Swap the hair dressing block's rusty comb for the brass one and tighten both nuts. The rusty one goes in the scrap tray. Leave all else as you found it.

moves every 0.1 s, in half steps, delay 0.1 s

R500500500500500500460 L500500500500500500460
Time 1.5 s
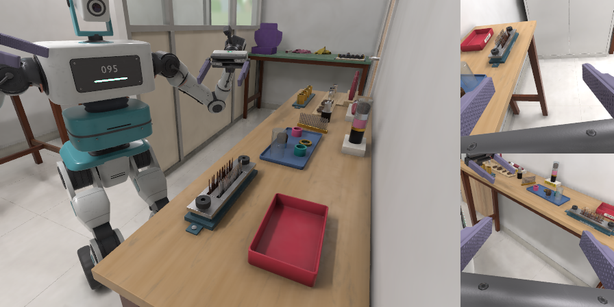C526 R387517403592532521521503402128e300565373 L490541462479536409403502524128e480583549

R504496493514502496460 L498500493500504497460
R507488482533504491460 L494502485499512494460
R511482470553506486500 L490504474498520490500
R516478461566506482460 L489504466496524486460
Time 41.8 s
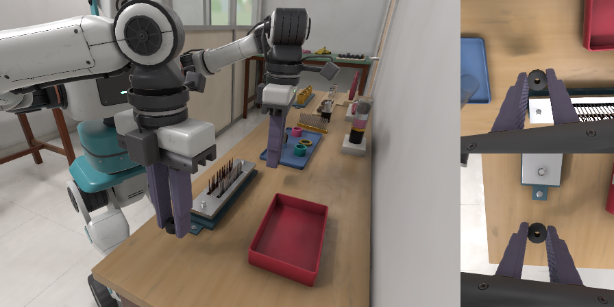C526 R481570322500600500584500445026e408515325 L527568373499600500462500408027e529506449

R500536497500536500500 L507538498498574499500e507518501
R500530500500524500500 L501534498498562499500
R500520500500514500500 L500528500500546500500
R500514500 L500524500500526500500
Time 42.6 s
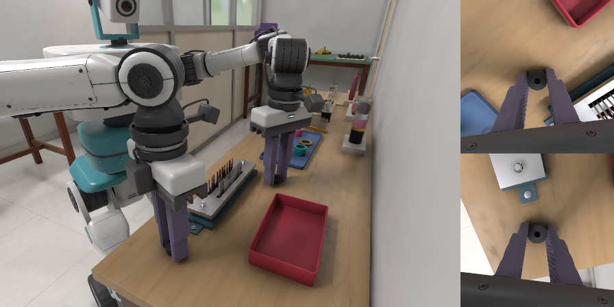C526 R481579321500600500567500426026e406520323 L528579373500600500418500443027e531513448

hold
R502502501500500500540 L500500500500500500515
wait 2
R500502500
hold
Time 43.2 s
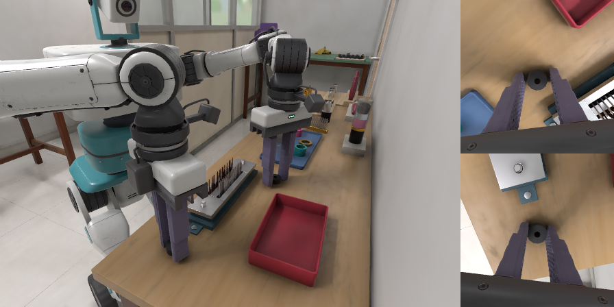C526 R481579321500600500567500426032e407520323 L528579373500600500418500443042e531513448

hold
hold
hold
R500494500 L500498500500502500500
R500474503505496497500 L500486497495510503500
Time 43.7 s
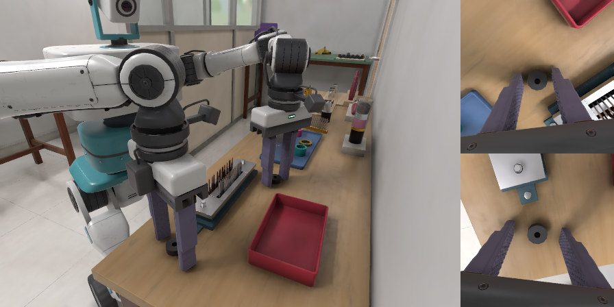C526 R481579321500600500567500426066e406520323 L528579373500600500418500443042e531513448

R504452508515490491500 L498470496489518504500
R509430520524484486500 L497456497482528506500
R517420537531478481500 L495446496478536508500
R532436562532476480500 L491444498477538507500
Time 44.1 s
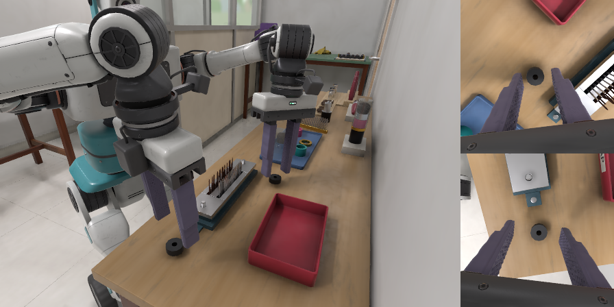C526 R483565326509598517575504434066e405518323 L528570372494599488408490462042e533512455

R541462583532478480500 L487446500475538503500
R545478594529480480500 L482450503473538501500
R545486596528482479500e510518500 L475454508473538501500
R545490596527482476500 L471458513473538501500
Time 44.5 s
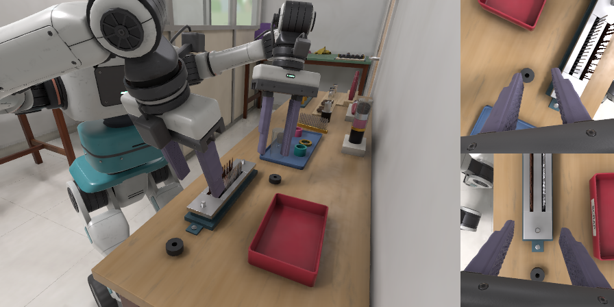C526 R491559343518591538585506447066e408520324 L524560373488596473402485489042e536512462

R543498589525484476500 L467462515472536500500
R534516569520488482500 L462466518471536497500
R523536547512494489500 L455468523471536494500
R514550527507498495500 L454472525471534494500
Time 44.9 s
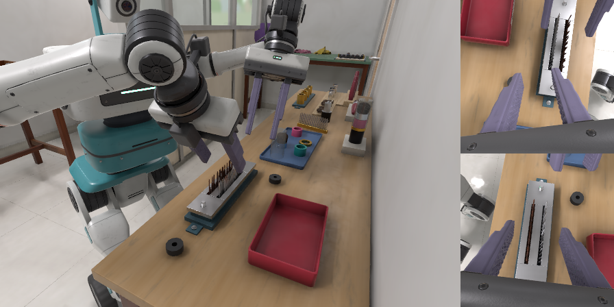C526 R499560360525580554590501457066e410526323 L517551376481588457403488520042e539515474

R506556512 L457476524471530494500
R503554505 L466480519478524495500
R500546503 L473486514485518496500
R500528500 L485492506491510498500
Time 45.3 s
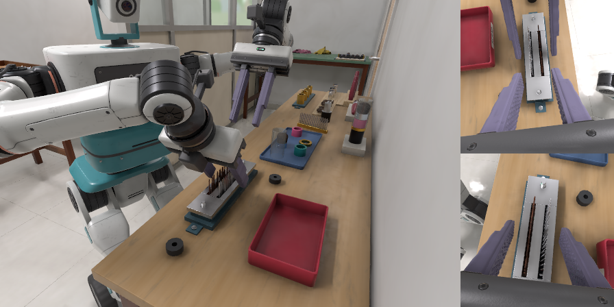C526 R501573363526579556590500457066e410534323 L507546381474580445409499542042e540520486

hold
hold
hold
R500498500500500500460 L500500500500500500471
R500500500500500500460
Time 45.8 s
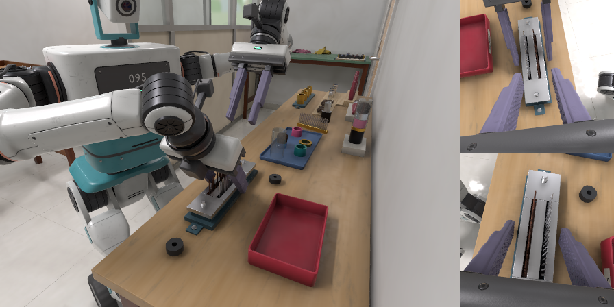C526 R501574363526579556590500457066e409535323 L507546381474579445410500543042e540520487

R500500500500500500460
hold
R500500500500500500460
R500500500500500500490
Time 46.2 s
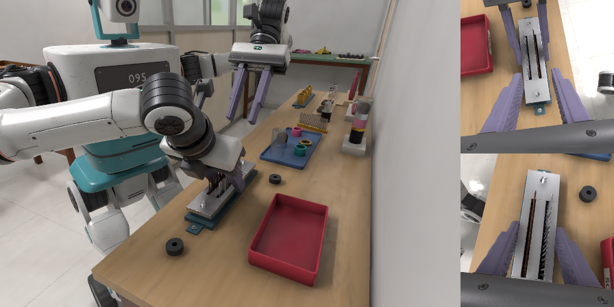C526 R501574363526579556590500457051e409535323 L507546381474579445410500543040e540520487

R500500500500500500490
R500500500500500500490
R500492500
R500478500
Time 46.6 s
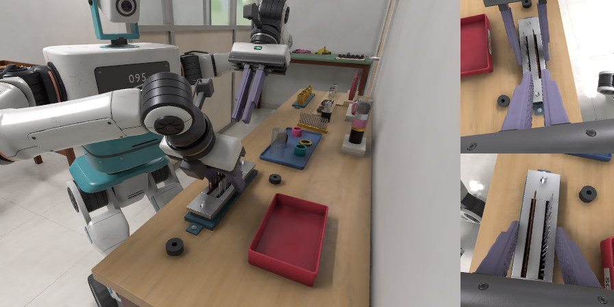C526 R501574363526579556590500457051e409535323 L507546381474579445410500543013e540520487

R500458500
R500444500
R500434497
R496426492
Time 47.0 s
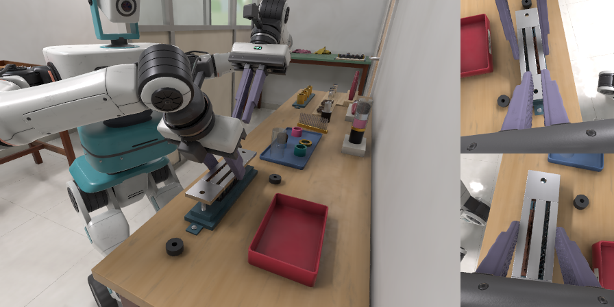C526 R501563362526579556590500457051e411529323 L507546381474579445410500543013e540520487

R486438473
R472464443
R458484422 L495506491e499494494
R448492419 L486518470e501494477
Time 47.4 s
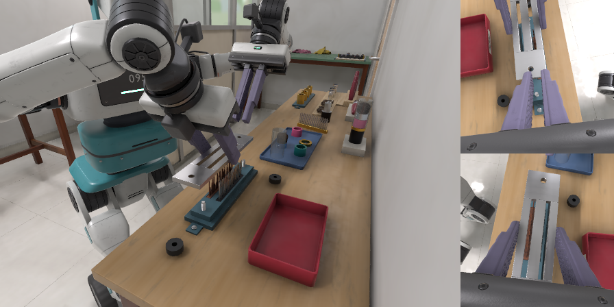C526 R497554354527579556590500457051e409526323 L507546381474579444410500543013e540520487

R439494427 L477528453
R431494433 L470536439
R426492439 L469540436
R425492444e442496489 L472544443
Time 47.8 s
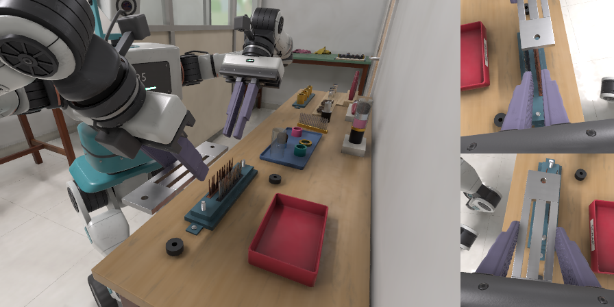C526 R483552338527579556590500457051e399526319 L502552370474579445410500543013e540520479

R434494451 L480546458
R449494461 L487546471
R469496478 L492546481
R486498491 L493542486
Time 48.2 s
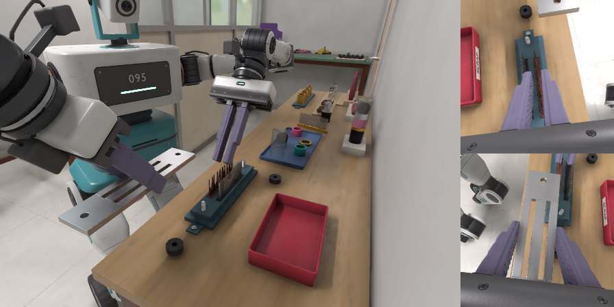C526 R469551328527579556590500457051e387526317 L497564361474579445410500543013e540523468

L495530493
L498516499
hold
hold
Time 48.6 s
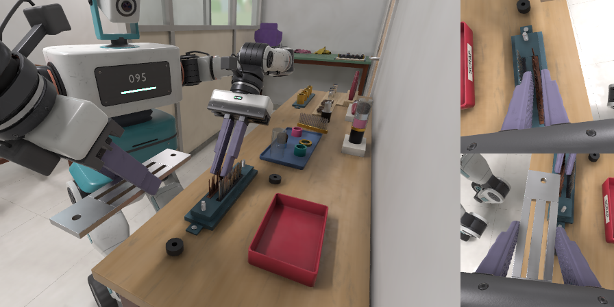C526 R469551328526579556590500457051e387526317 L497568360474579445410500543013e540525468

hold
L500498500500500500487
R500498500
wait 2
L500490500
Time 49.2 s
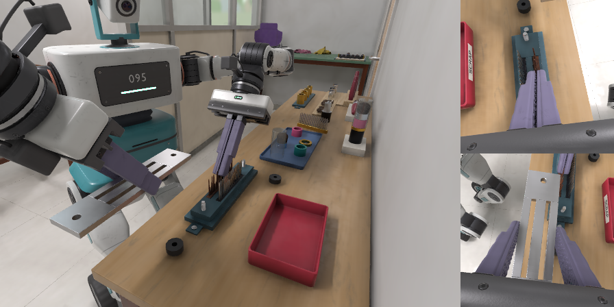C526 R469551328526579556590500457051e387526317 L497568360474579445410500543001e540525468

L500474500
L500454500e496474499
L502436501
L512432489500496500500
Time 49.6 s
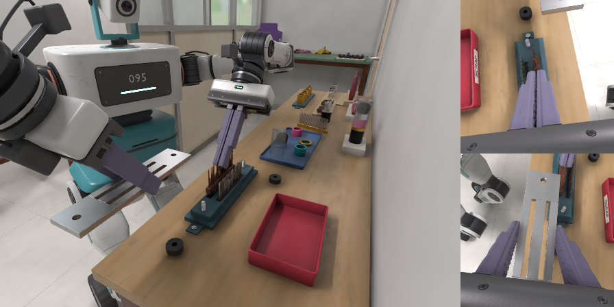C526 R469551328526579556590500457051e387526317 L497561360474579445410500543001e539522467

L532442467500494500500
L551458446500492500500
L563472433499490502500
L568484429499488502500
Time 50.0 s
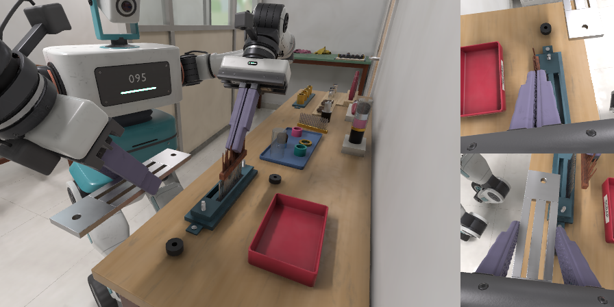C526 R469551328526579555590500457051e387526317 L507549350476579443407499538001e536517459

L571496429500488500500
L569506428498488499500
L568514429498488499500
L561520438498490499500
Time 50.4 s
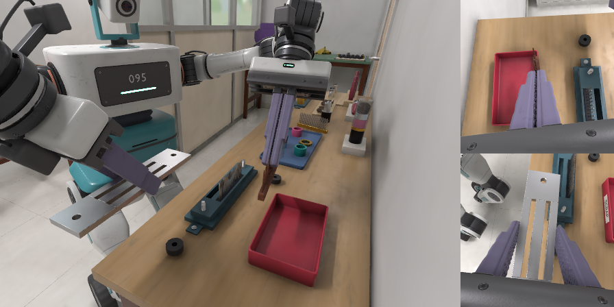C526 R469551328526579555590500457051e387526317 L522550334481579442405499530001e531518446

L548520454498492499500
L531514471498494499500
L513506487
L503502497500498497500
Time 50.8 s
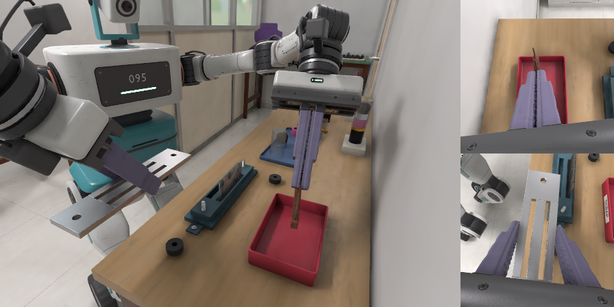C526 R469551328526579556590500457051e387526317 L529553327483579441404499526001e528519439

hold
hold
L499524502
L497550503
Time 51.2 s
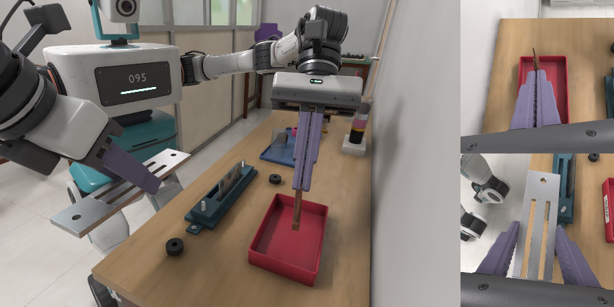C526 R469551328527579556590500457051e387526317 L529553327484579441403500526001e528519439

L499564504
L499560502
L499548502
L499530502
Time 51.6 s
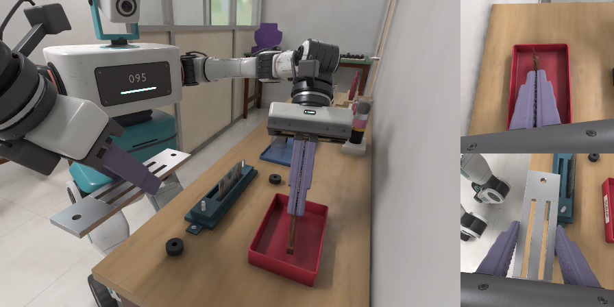C526 R469551328526579556590500457051e387526317 L529567328484579441403500526001e530525441

L499512502
hold
L500500500
hold
L500500500500500500527
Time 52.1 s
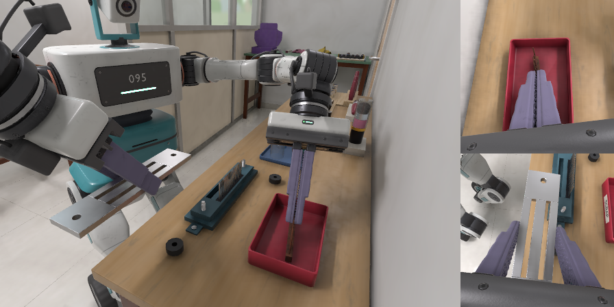C526 R469551328526579556590500457051e387526317 L529569328484579441403500526001e531527442

hold
hold
hold
hold
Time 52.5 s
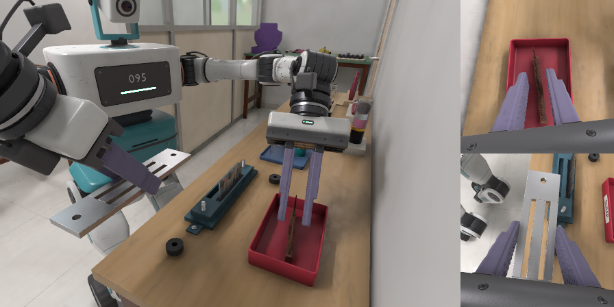C526 R469551328526579556590500457051e387526317 L529569328484579441403500526028e531527442

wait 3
L500496500
L500474500e497482500
L499450507500498500500e498466509
L500446541500488500500e517464545
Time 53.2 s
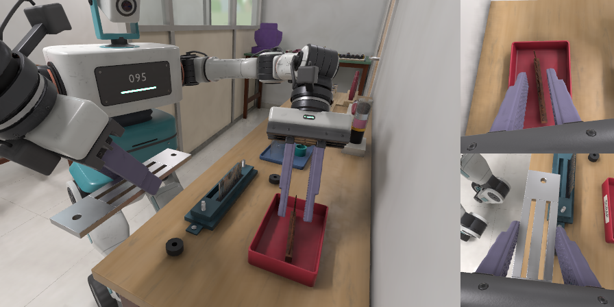C526 R469551328526579556590500457051e387526317 L529564329485579441403500525028e531524442

L500454580500480500500
L504460606500474500500
L506464616502470501500
L508470620502470501500
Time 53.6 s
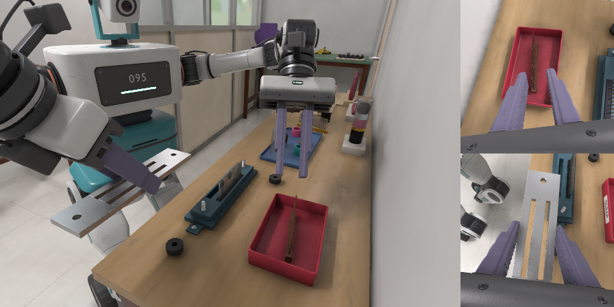C526 R469551328527579556590500457051e387526317 L529555349496579438400500506028e538517464

L514474622502472501500
L519478622503470503500
L524480623504470501500
L528484624504470501500
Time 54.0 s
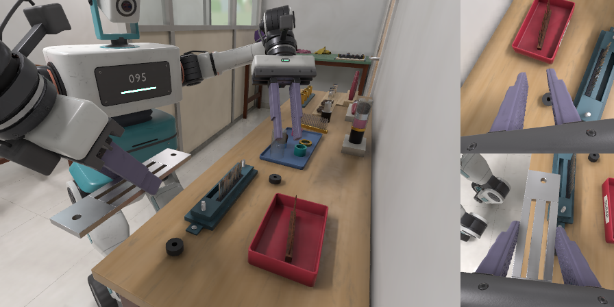C526 R469551328527579556590500457051e387526317 L532550372508579439401500487028e539515482

L533490625502470501500
L537494623502470501500e476516602
L541496621504470501500
L545502619504470501500
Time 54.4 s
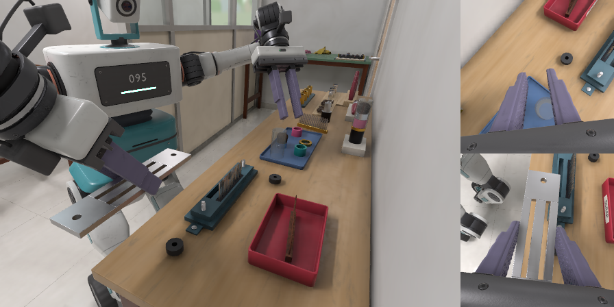C526 R469551328527579556590500457051e387526317 L540548402523580444407500462028e534519510

L549506620502470501500
L555510620502470501500
L559512615503470500500
L564518612504470501500
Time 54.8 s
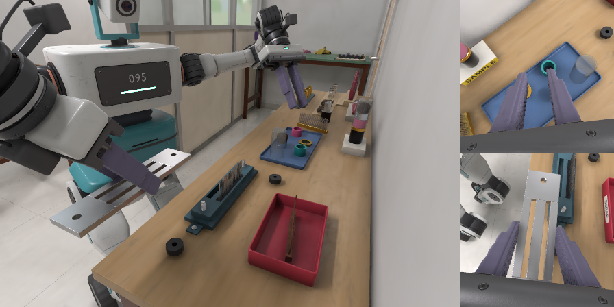C526 R469551328527579556590500457051e387526317 L552550428534580450418499443028e525529528

L565522610502470501500
L567526604502470501500
L569528595503472500500
L557524575503478500500e471524523
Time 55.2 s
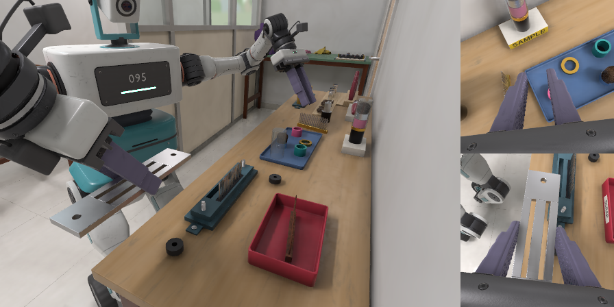C526 R469551328527579556590500457051e387526317 L564554448542581458431499428028e516536537

L539516553502484501500e483518515
L520508526500490500500e493508502
L506504508501496498500
hold
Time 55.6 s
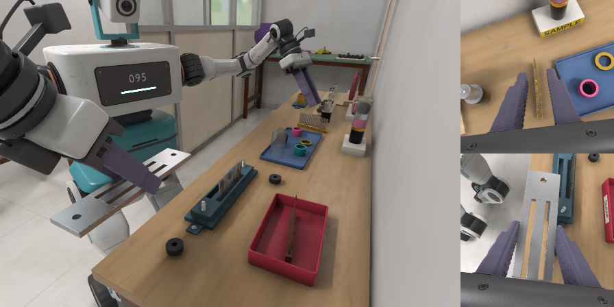C526 R469551328527579556590500457051e387526317 L572557457546581463439499421028e512540541

hold
L504516501500504500500
L507532504500508500500
L509542502500508500500
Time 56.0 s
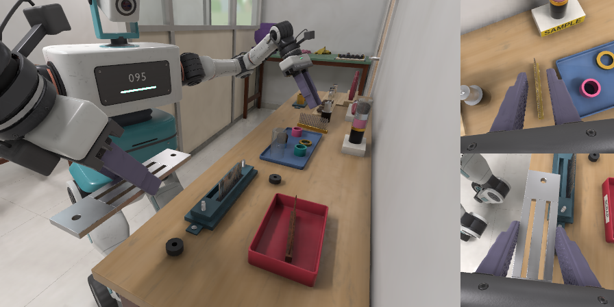C526 R469551328526579556590500457051e387526317 L572561458545581462436500423028e510541542

L506544499
L503540497
L501532498
L500520500
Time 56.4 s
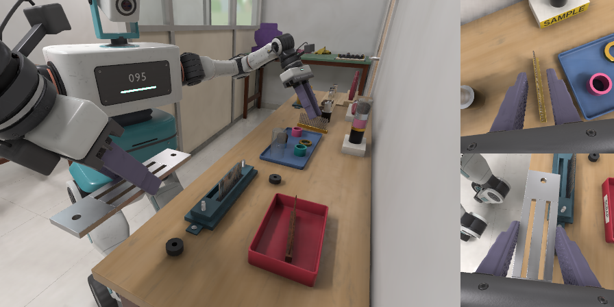C526 R469551328527579556590500457051e387526317 L573570457545581462435500424028e508542544

L500506500
hold
hold
L500500500500500500472
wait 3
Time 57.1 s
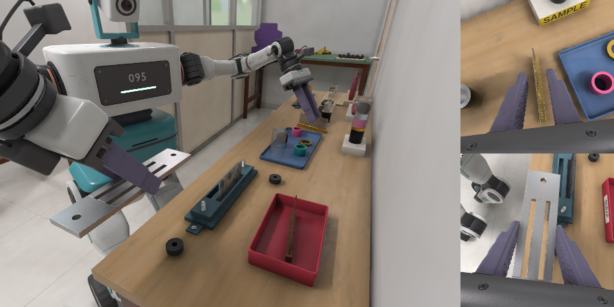C526 R469551328526579556590500457051e387526317 L573570457545581462435500424028e507542544

hold
hold
L500496500
L498476499
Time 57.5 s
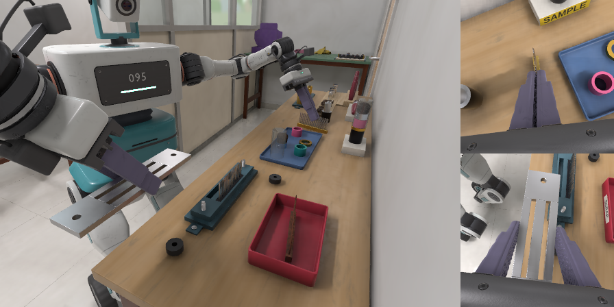C526 R469551328526579556590500457051e387526317 L573570457545581462435500424001e507542544

L495450493500502500500
L477432471503514500500
L459426446503526500500
L443430428503534500500
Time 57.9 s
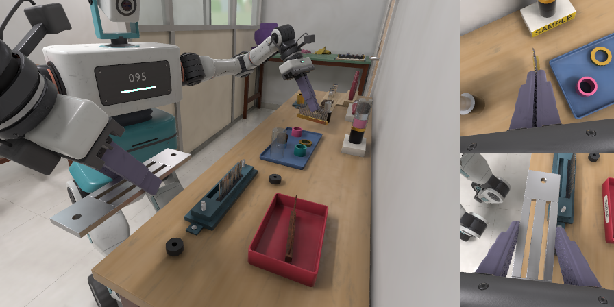C526 R469551328526579556590500457051e387526317 L568557451541581458427501431001e514538539

L433440417504536498500
L431452410503536497500
L428460408501534498500
L427470407503534500500
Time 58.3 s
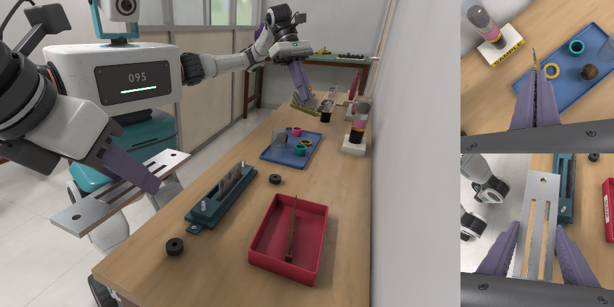C526 R469551328526579556590500457051e387526317 L556547434531582452413503450001e522531532

L425476405503536500500e537452439
L423482404501536498500
L424486407501536496500
L422494406501536496500
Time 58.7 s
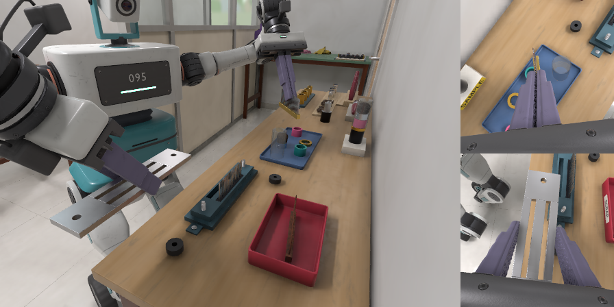C526 R469551328526579556590500457051e387526317 L537542411517583447403506478001e532519514

L423496404501536498500e523462418
L423502404501534498500e517462416
L425506405500534497500
L424510407500536497500
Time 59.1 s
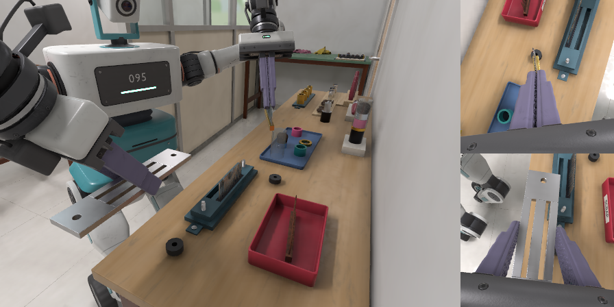C526 R469551328526579556590500457051e387526317 L520543390504584446400508505001e536511495

L425512408500536497500
L425516408500536497500
L427522409498534496500e493492404
L436528420498530496500e490496414
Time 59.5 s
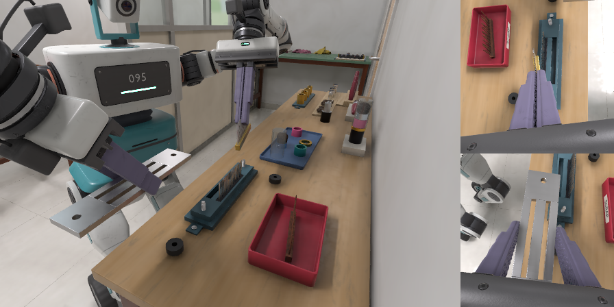C526 R469551328526579555590500457051e387526317 L506546372493584447405510528001e537509478

L449534435498526496500e492508431
L471546463498516499500e499518460
L490556487
L500556500
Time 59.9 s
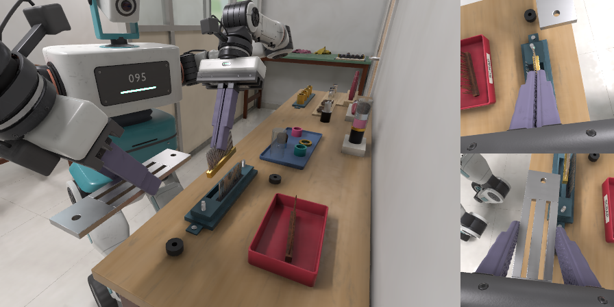C526 R469551328526579556590500457051e387526317 L496555360486585449411511543001e535510463

L502548501
L502526501
hold
hold
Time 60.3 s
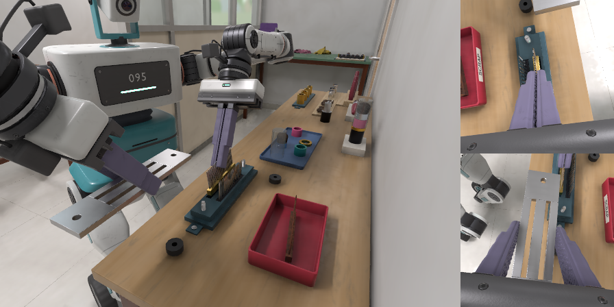C526 R469551328526579556590500457051e387526317 L496563360486584448410512543001e537515463

hold
L500504500
L500508500
L497508500
L496506502
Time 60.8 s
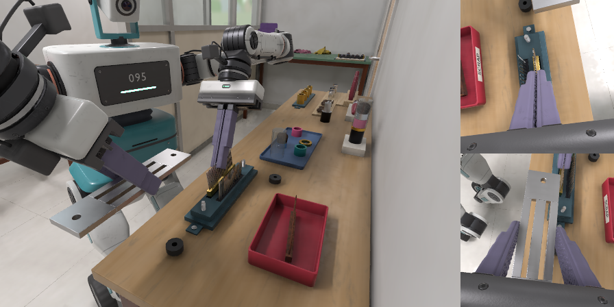C526 R469551328526579556590500457051e387526317 L496564360486584448410512543001e537515463

L496504499502500504500
L500504497504500508500
L503506497503500513500
L504508498500500516500
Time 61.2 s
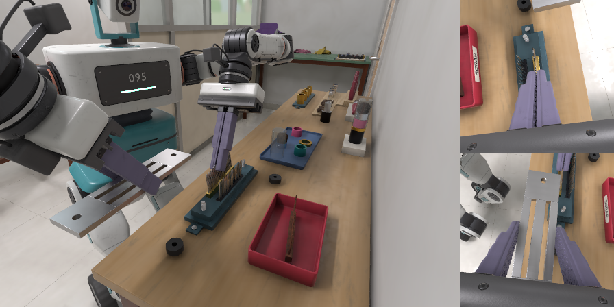C526 R469551328526579556590500457051e387526317 L496565360483584449410507543001e537517463

L506508499499500514500
L504508501497500510500
L503506503496500505500
L500506503496500502500
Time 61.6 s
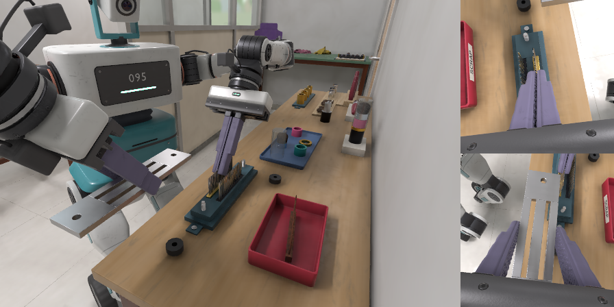C526 R469551328527579556590500457051e387526317 L497567360475582448410499543001e539521466

L500504500
hold
hold
L502502501500500500511
hold
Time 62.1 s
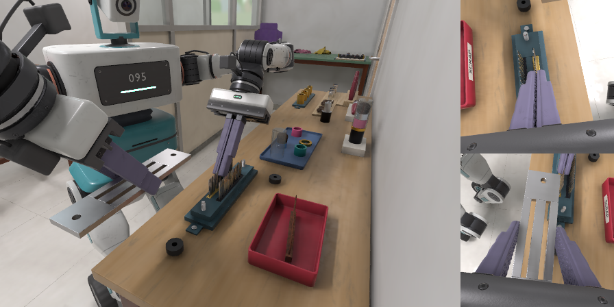C526 R469551328527579556590500457051e387526317 L497568360475581447410500543001e539522466

hold
L500502500
hold
hold
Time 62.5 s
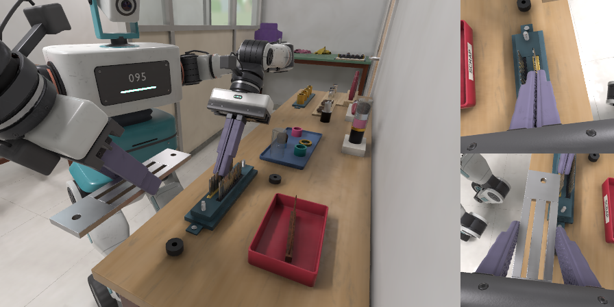C526 R469551328526579556590500457051e387526317 L497568360475581447410500543012e539522466

hold
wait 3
L500486503
L502462507503498500500
R510500510 L509444518513486503500
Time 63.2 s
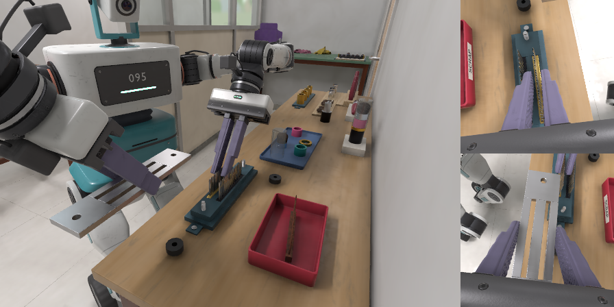C526 R469551328526579556590500457051e387526317 L497567360475581447410500543012e539522466

R524502527 L516436531529468508500
R542502547 L528446536541454510500
R554504560 L539466532543448507500e473440473
R564506567 L554494526542446506500e474454469
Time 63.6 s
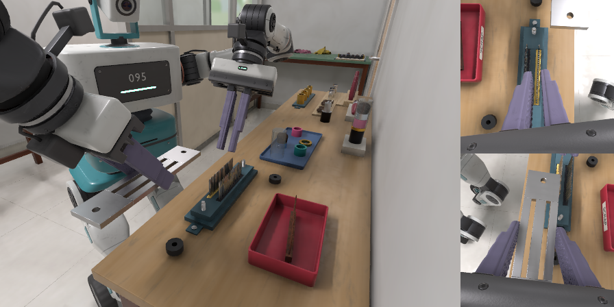C526 R474551333526579556590500457051e390526318 L501555366480589458403489521012e536511464

R567506570 L569518520540444502500
R567504573 L578532515540442499500
R566504572 L580536513538442495500
R561508568 L572532513532448493500
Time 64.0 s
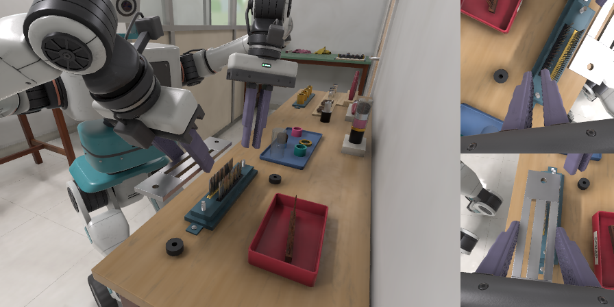C526 R490553351526579555590500457051e404526321 L517558371492599485406488469012e530504453

R556516561e543498517 L561526511524456489500
R543526545 L541518507516472490500
R522536523 L516508503507488495500
R506532508 L503502500
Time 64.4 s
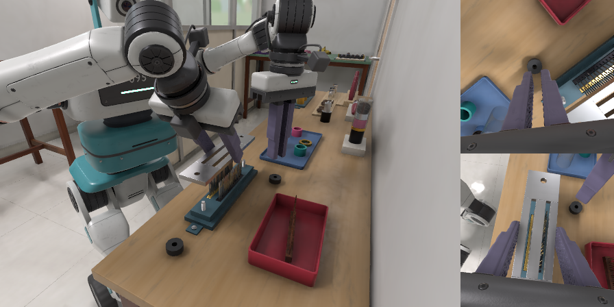C526 R500557362526579555590500457051e411526324 L528563373500600500417499444012e527504448

R500516500
hold
R500498500
hold
